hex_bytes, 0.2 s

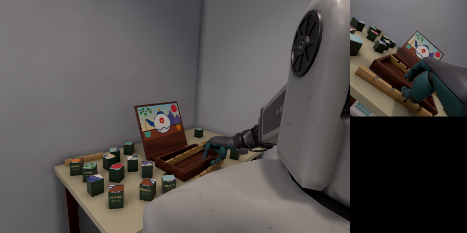R 151 334 719, -33 91 24, -72 -41 56, 22, tips 15 29 122, 24 66 123, 6 66 123, -8 32 78, -18 32 70. Base. Camera 390, 1 22 98, 100 -4 0

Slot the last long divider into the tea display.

8007DB826800800800C25800800800800800800800800800800800800800800800800800800
